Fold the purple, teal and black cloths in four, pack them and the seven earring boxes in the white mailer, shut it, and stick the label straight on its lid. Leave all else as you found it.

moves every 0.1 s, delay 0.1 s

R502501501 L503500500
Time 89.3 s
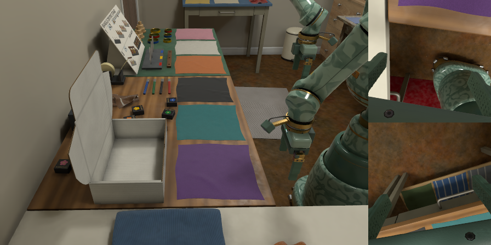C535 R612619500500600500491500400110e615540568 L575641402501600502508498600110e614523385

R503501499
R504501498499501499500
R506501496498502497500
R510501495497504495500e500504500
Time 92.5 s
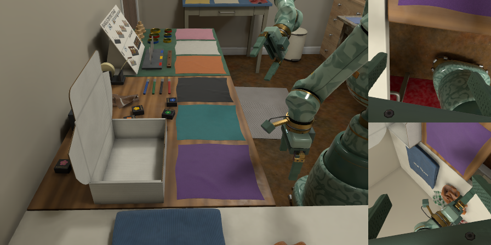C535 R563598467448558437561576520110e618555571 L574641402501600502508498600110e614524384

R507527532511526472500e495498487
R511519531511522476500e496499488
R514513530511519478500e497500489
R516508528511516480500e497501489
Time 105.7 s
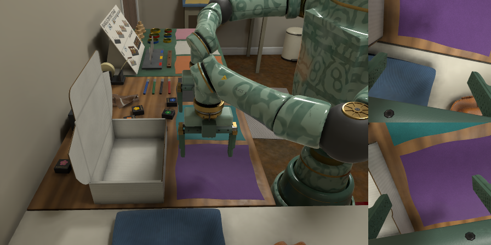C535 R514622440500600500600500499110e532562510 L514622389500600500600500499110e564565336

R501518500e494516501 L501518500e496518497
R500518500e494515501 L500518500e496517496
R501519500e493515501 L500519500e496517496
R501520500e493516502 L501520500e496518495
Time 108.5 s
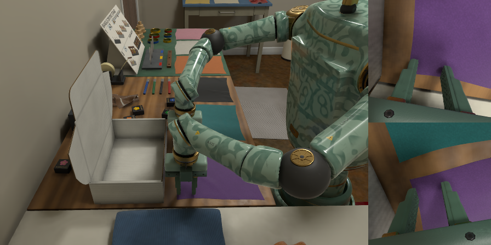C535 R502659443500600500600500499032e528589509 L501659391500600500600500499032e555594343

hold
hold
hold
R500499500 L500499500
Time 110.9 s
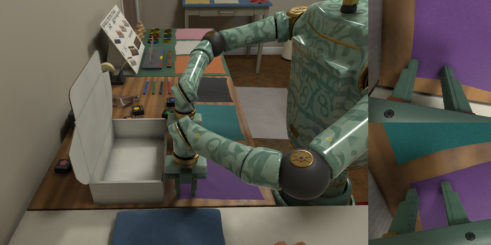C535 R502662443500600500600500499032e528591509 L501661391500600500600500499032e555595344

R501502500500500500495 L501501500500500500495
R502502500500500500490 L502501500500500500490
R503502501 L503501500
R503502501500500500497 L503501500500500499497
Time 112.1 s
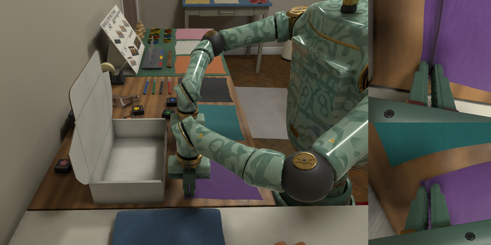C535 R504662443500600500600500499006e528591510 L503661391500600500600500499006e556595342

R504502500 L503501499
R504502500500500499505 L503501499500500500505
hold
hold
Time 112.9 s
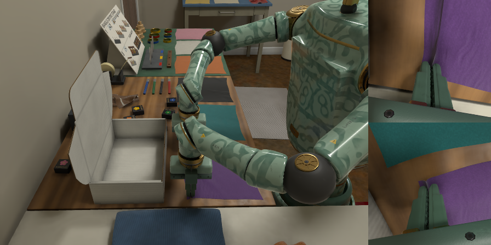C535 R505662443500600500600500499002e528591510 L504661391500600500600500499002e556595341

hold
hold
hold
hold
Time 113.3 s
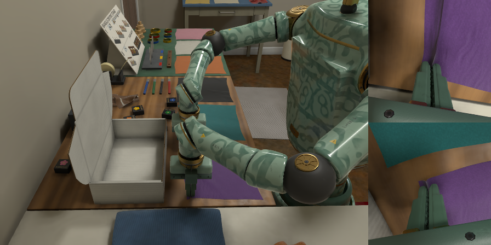C535 R505662443500600500600500499002e528591510 L504661391500600500600500499002e556595341

R502495500 L502494500
R503487500 L503486500
R505483500500500501500 L504482500500500501500
R507484501500500502500 L507484500
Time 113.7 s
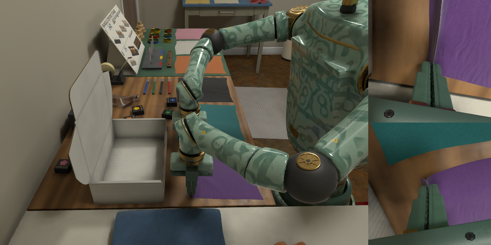C535 R506658443500600500600500499002e528589511 L505657391499600500600501499002e556593340

R509485500500500502500 L510485499500500502500
R511485500500500502500 L512486500500500503500
R514486500500500503500 L514487500500500503500
R515488500500500504500 L515488500500500503500
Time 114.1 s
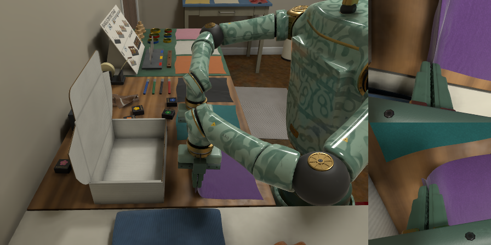C535 R510652443496600499600504499002e527585513 L510651391495600500600505499002e558590336

R517489500501500504500 L517489500500500503500
R519490500501500504500 L518490500500500504500
R520492499500500504500 L519492500500500504500
R520493500500500504500 L520493500500500504500
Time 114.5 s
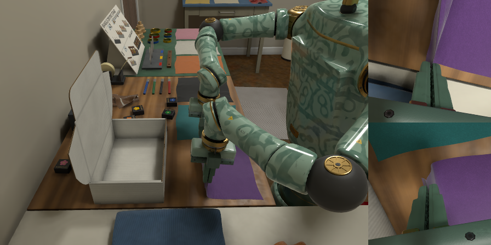C535 R518647443489599500599511499002e527581515 L517646391489599500599511499002e562587331

R520495500500500505500 L521494500500500504500
R521496500500500505500 L522496501500500505500
R522498500500500505500 L522498501500500505500
R522499500500500505500 L522500500500500505500
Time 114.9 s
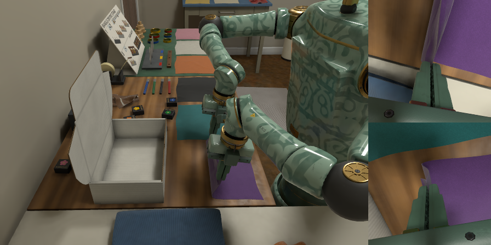C535 R527645443482598500598518499002e526578514 L526644391482598500598518499002e567586326

R521501499500500505500 L521502500500500504500
R520503499500500504500 L521503500500500504500
R519505500500500504500 L520504500500500504500
R519506500500500504500 L519506500500500504500
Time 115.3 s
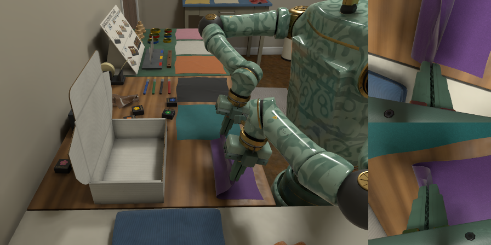C535 R536646443475597500597525499002e526576510 L535645391475597500597525499002e572587322

R518507500500500504500 L517508500500500504500
R516509500500499504500 L515509500500500504500
R514511500500499503500 L514510500500500503500
R512511500500500503500 L513511500500500503500
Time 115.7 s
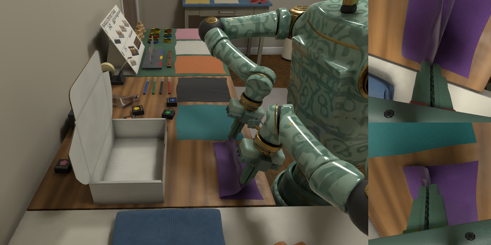C535 R543650443469595500595531499002e525577504 L542649390469595500595531499002e576591320

R510512500 L510512501
R508513500500500502500 L508513501500500502500
R505514500 L505514500
R504513500 L504514500500500501500
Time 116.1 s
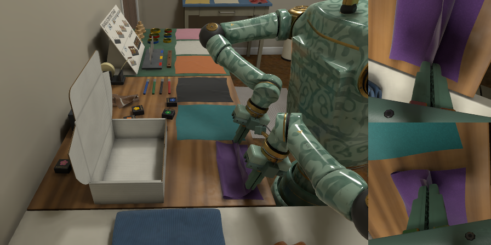C535 R547656443466594500594534499002e526581500 L547655391466594501594534500002e579595320

R502508500 L502508500
hold
hold
hold
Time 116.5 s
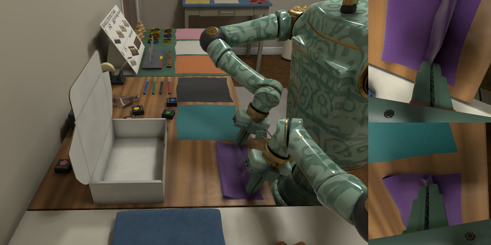C535 R548659443466594500594534499002e526584499 L547658390466594501594534500002e580597320

R497499500 L497500500
R494499500500500501510 L495500500500500500510
R496499500500500501509 L496499500500500500509
hold
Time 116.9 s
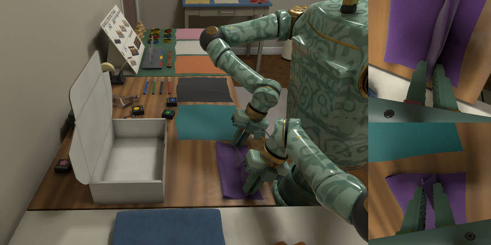C535 R546659443466594500594534499012e526584500 L546658390466594500594534500010e580597320

hold
R501500501500500500511 L501500501500500500511
hold
R500499500 L501499500
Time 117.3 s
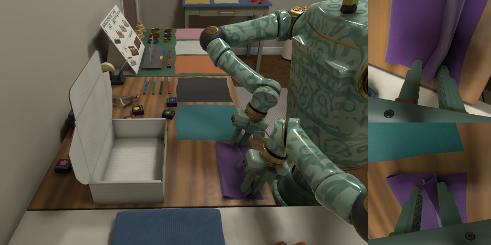C535 R546659443465594500594535499022e526584500 L545658391466594501594534500022e580597320

hold
R501499500500500499500
R505498500500500495500 L504498500500500496500
R509497500500500492504 L509496500500500492504
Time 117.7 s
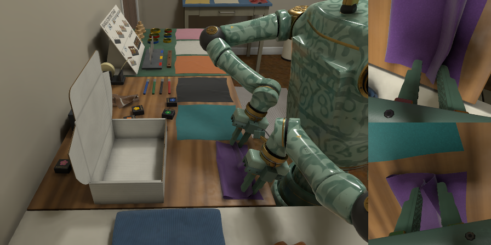C535 R546658443467594500594533499022e526583500 L546658390467594501594533500022e580597320

R510496500500500491500 L510495500500500491500
R510495500500500490500 L510495501500500490504
R508491500500500491500 L508491501500500490500
R506486501500500491504 L506486500500500491500
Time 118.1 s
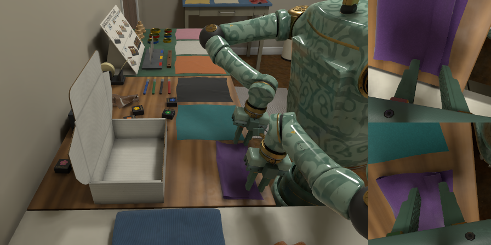C535 R550657443479598500598521499026e526583503 L550656390479598501598521500028e578594320

R506484500500500491500 L505484499500500491500
R505484500500500491500e500496508 L505484500499500491504
R505484500500500491500 L505484500499500491500
R505485501500500492500 L505485500500500492500
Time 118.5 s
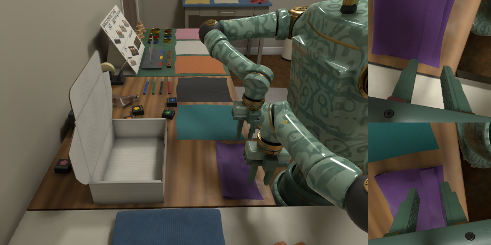C535 R553649443494600500600506499030e526580507 L552649390494600500600506499032e575588321

R503491500500500495500 L503490500
R501497500500500498503 L501496500500500498500
hold
hold
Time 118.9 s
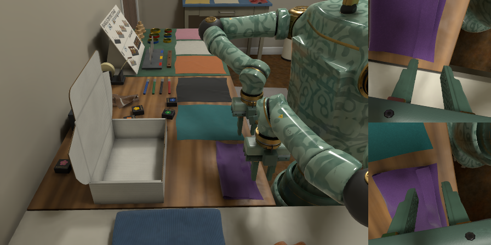C535 R554646443501600500600499500033e526578509 L553645390501600500600499499032e573585321

hold
hold
R497506500500500500491 L496507500500500500492
R493513500500500500483 L491514500500500500484
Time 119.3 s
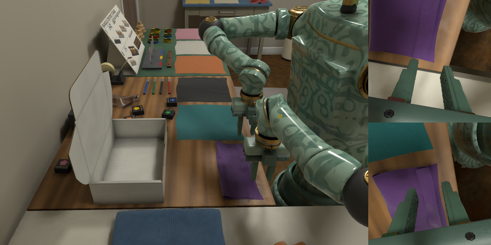C535 R553647443501600500600499500033e526578509 L553646390500600500600500499032e573585321

R491516500 L489516500
R491515500500500499493 L489515500500500499493
R491515500 L490515500
R492515501 L490515500
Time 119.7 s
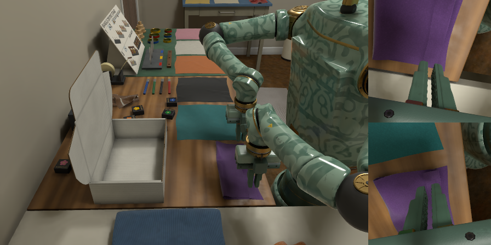C535 R549654443502600500600498500008e526583510 L548653390502600500600498499007e572589323

R495512501 L495512500500500500500
R498509500500500500500 L499508500
R501507500 L501507500
R501507500 L500507500
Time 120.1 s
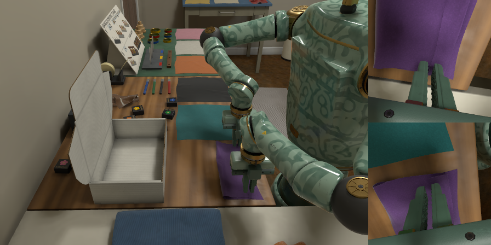C535 R547658443502600500600498500008e527588511 L546657390502600500600498499007e572592324

R500507500 L500507500
R500506500500500500505 L501506501500500500506
R502504500 L502504501
R503501500500500500506 L503501500500500500507
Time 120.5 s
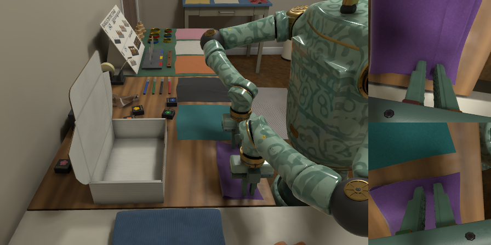C535 R547662443502600500600498500013e528590511 L546661391502600500600498499013e572594325

R504501500 L504500500
R504501500500500500505 L503500500500500500505
R505501500 L503500500
R505501501500500500506 L503500500500500500505
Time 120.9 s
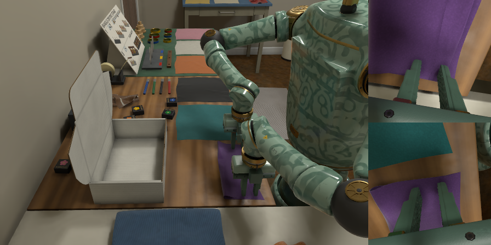C535 R549662443502600500600498500023e528590511 L547661390502600500600498499024e572594324

R504501501 L504500500
R503501500500500500505 L504500500500500500505
R504501500 L503500500
R504501500 L503500500
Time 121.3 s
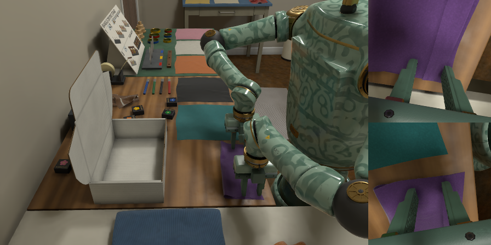C535 R550662443502600500600498499033e528590510 L549661391502600500600498499034e573594324

hold
hold
hold
L500496500500500500497
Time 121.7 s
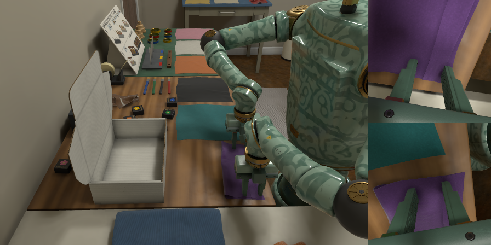C535 R551662443502600500600498499033e528590510 L549661391502600500600498499034e573594324

L499493500500500500490
L497495500500500499490
L496498500500500498485
L496499500
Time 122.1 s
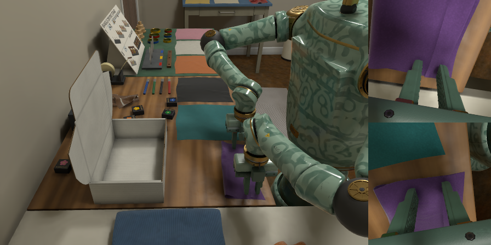C535 R551662443502600500600498499033e528590510 L548659390503600500600497499008e573593324

L497500500500500499500
L498502500
L499504500
L500505501
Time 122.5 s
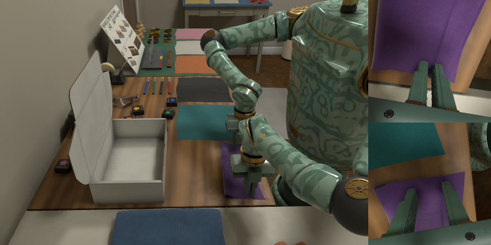C535 R551662443502600500600498500033e528590510 L547660390504600500600496499007e572593324

L501504501
L501502500
hold
hold
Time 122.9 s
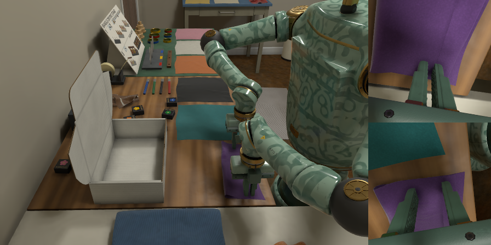C535 R551662443502600500600498500034e528590510 L547661390504600500600496499007e572594325

L501501500500500500505
L502501500500500500509
L502501500500500501500
R501501501500500500505 L502502500500500501504
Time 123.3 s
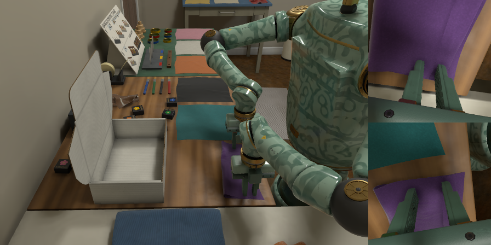C535 R551662443502600500600498500034e528590510 L547661391504600500600496499016e572594325

L503501500
R501501500500500500505 L503501500500500500504
hold
R501501500500500500504 L502501499500500500504
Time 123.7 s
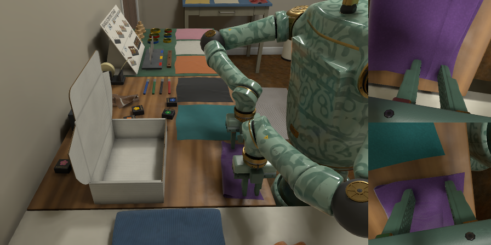C535 R551662443502600500600498500042e528590510 L548661391502600500600498499024e573594324

L503501499
R501501500500500500505 L502501500500500500504
L502501500
R500501500500500500504 L502501500500500500504
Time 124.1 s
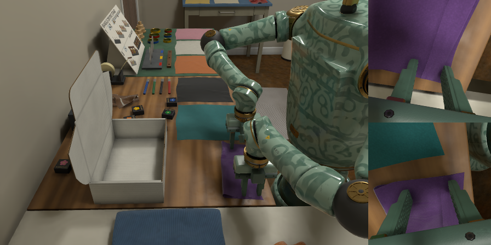C535 R551662443502600500600498499050e528590510 L549661391502600500600498499032e573594324

L503501500
hold
L502501499
hold
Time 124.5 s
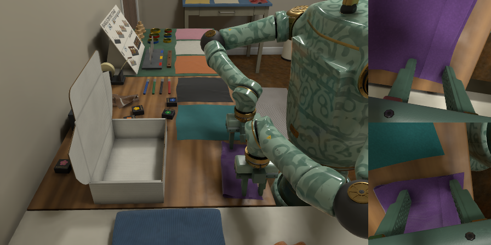C535 R551662443502600500600498499054e528590510 L549661391502600500600498499036e573595324

hold
hold
R500496500500500501495 L500496500500500501497
R500492501500500502490 L498491500500500502488
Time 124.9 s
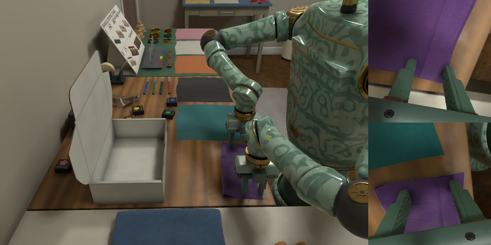C535 R551661443502600500600498499054e528590510 L549661391501600500600499499036e573595324

R501494501500500501490 L495492499
R500498501500500500476 L494497500500499500490
L492500500
R499499501500500500463 L492500500500500500493
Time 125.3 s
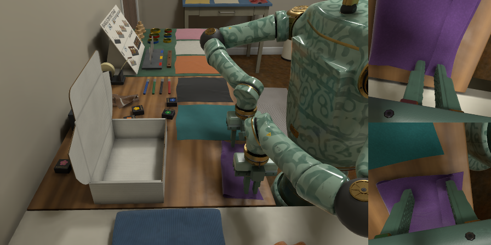C535 R551660443500600500600500500030e527588510 L547659390500600500600500500014e573593323

L492499500
R500500501 L493500501
R500503501 L496503500
R500505500 L499505500
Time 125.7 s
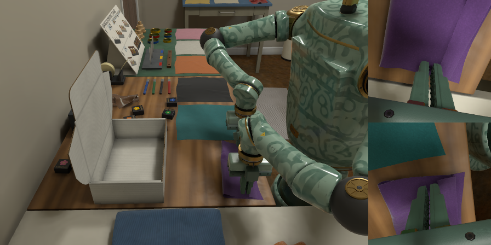C535 R550660444500600500600500499004e527588510 L544659390500600500600500499005e572593324

R500506500 L500505500
R500505500 L501505500
R501503500 L500504500
R501502500500500500505 L500501500500500500504
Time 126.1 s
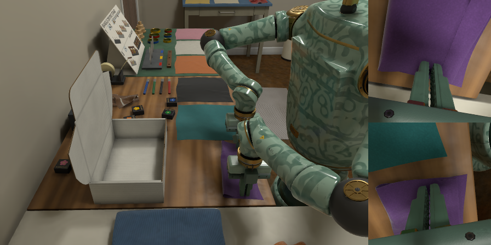C535 R550662444500600500600500499004e528590510 L543661390500600500600500499005e572594325

R501502500500500499500 L501501500500500499500
R502502500500500498504 L502501500500500498505
R503502500 L503501500
R504502500500500500504 L503501500500500500504
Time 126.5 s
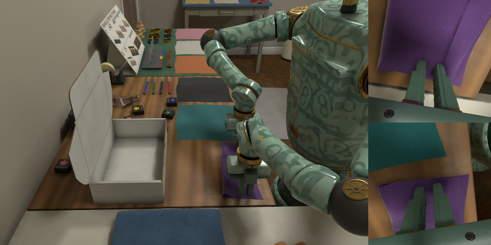C535 R550662443502600500600498500012e528590511 L544661390502600500600498499012e572594325

R504502500 L503501500
R504502500 L503501500
hold
hold
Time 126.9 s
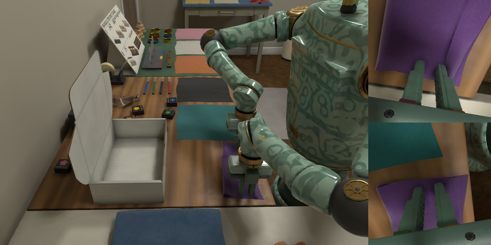C535 R551662443501600500600499500016e528590510 L545661391501600500600499499016e572594325

hold
R501502501500500498500
R501502501500500497505
R500501500
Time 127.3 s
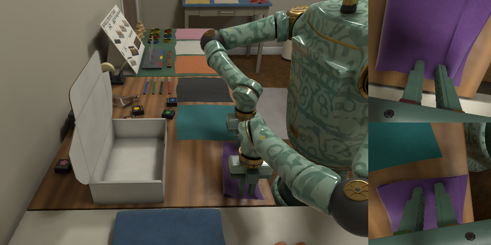C535 R551662443503600500600497500016e528590510 L545661390501600500600499499016e572594325

R499502500500501500504
R498502500
R498502501500500500504
R497502501
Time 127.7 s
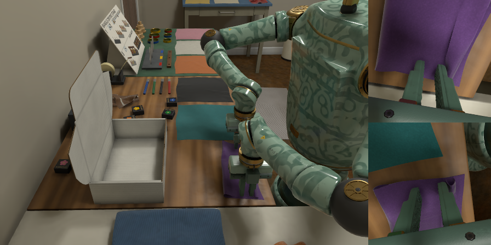C535 R551662443503600500600497499028e528590511 L545661390501600500600499499016e572594325

hold
R498502501500500501500
hold
R500501500
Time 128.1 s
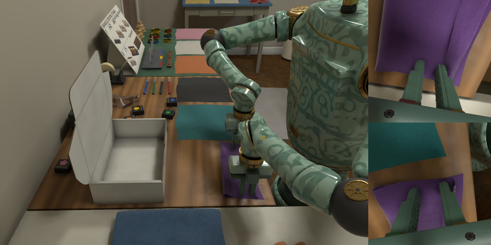C535 R550662443502600500600498499028e528590511 L545661390501600500600499499016e572594325

hold
R500501500500500499504 L501501500500500499504
R500500500500500495500 L502500500500500495500
R501499500500500492506 L502499500500500490505
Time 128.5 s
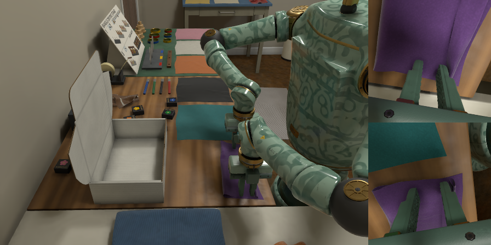C535 R550662443504600500600496499031e528590511 L545661390503600500600497499020e572594325

R500499501500500491500 L502498500500500488500
R500499501500500491504 L503498500500500489505
R500500501500500494500 L503499500500500492500
R500501500500500497504 L503500500500500496505
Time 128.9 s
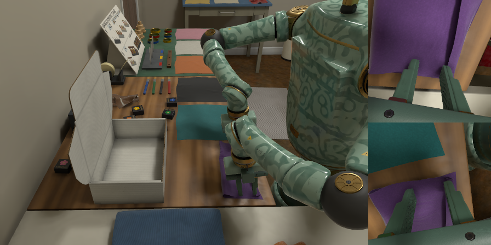C535 R550661443515599500599485499039e528590513 L546660391517599500599483499030e568593327

R500501500500500499500 L504500500
R500501500500500500500 L504501500500500501500
hold
hold
